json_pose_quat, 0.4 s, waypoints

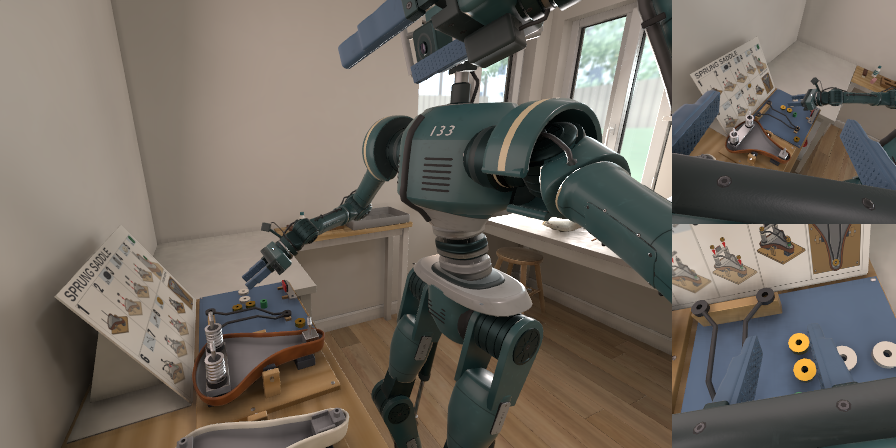R 466 -282 92, 83 4 -56, 5 -100 1, 42. L 348 245 549, 37 -87 -32, -93 -38 -3, 110. Base. Camera 539 553 480, -36 -89 -28, -92 38 -2
{"right": {"position": [0.466, -0.282, 0.092], "rotation": [0.010, -0.882, -0.025, -0.470], "gripper": 0.042}, "left": {"position": [0.348, 0.245, 0.549], "rotation": [0.315, 0.671, -0.459, 0.488], "gripper": 0.110}, "base": [0.000, 0.000, 0.000]}

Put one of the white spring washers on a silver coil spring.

{"right": {"position": [0.456, -0.394, 0.056], "rotation": [-0.007, -0.883, 0.007, -0.469]}}
